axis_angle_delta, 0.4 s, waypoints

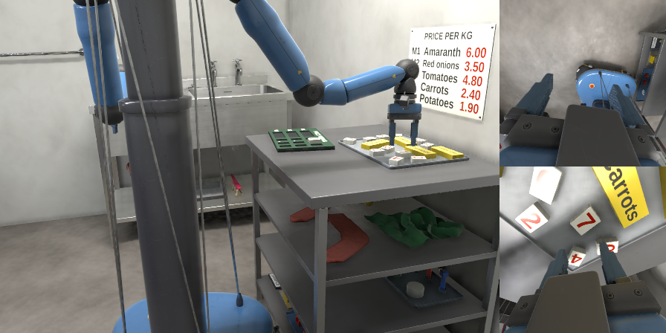R 156 -713 885, -14 2 -99, -13 -99 0, 54. L 450 293 883, 0 0 -100, 0 -100 0, 94. Base. Camera -1142 -297 1216, 95 6 -30, 5 -100 -3

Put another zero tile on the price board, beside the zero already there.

right position: -3.4 -4.2 -0.8; rotation: 0.08 0.57 -0.82 2.6
base: 0.0 0.0 0.0
